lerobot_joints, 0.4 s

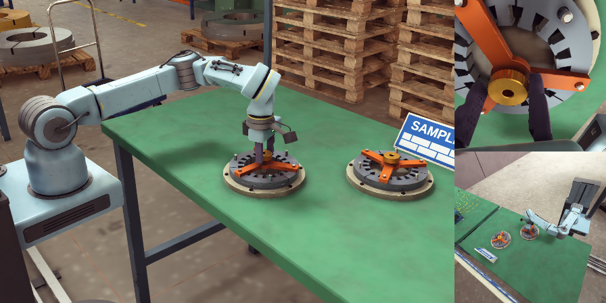R joints 3 83 -98 99 41 120 111, 429 -379 68, 1 0 -100, -96 -27 -1, 49. Torso joints 499. Base. Camera -343 -1116 636, 59 66 -46, 74 -68 -2
{"j1.pos": 2.8, "j2.pos": 83.3, "j3.pos": -98.5, "j4.pos": 98.7, "j5.pos": 41.3, "j6.pos": 120.4, "j7.pos": 110.6, "grip.pos": 67, "t1.pos": 498.8, "forward.pos": 0.0, "left.pos": 0.0, "turn_left.pos": 0.0}

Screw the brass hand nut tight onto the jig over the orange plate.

{"j1.pos": 4.4, "j2.pos": 75.1, "j3.pos": -88.8, "j4.pos": 94.0, "j5.pos": 42.0, "j6.pos": 106.6, "j7.pos": 71.0, "grip.pos": 67, "t1.pos": 497.9, "forward.pos": 0.1, "left.pos": 0.0, "turn_left.pos": 0.0}
